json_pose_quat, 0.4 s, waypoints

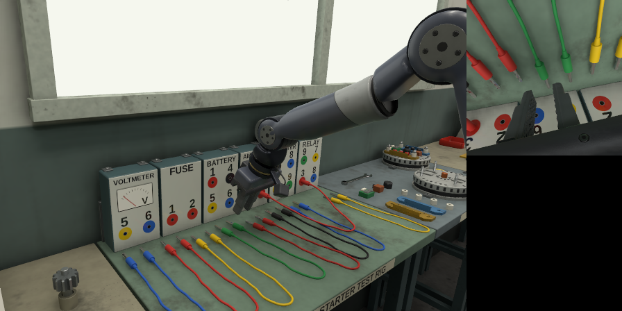R 604 172 67, 41 12 -90, -30 95 -1, 24. Base. Camera -78 557 423, 85 -44 -28, -45 -89 3
{"arm": {"position": [0.604, 0.172, 0.067], "rotation": [0.219, -0.148, 0.964, 0.030], "gripper": 0.024}, "base": [0.000, 0.000, 0.000]}

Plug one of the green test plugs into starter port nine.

{"arm": {"position": [0.606, 0.173, 0.038], "rotation": [0.218, -0.156, 0.963, 0.031]}}
